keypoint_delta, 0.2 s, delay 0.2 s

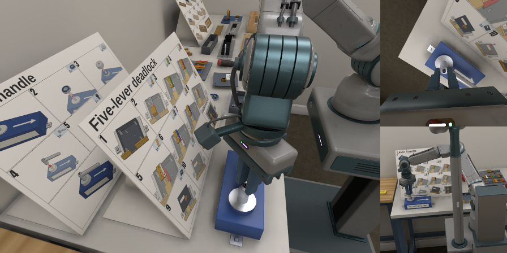R 98 338 247, 0 100 0, -45 0 89, 16. Base. Camera 452, -1 64 77, 100 2 0

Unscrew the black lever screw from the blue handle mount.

R501499498469501500530501502
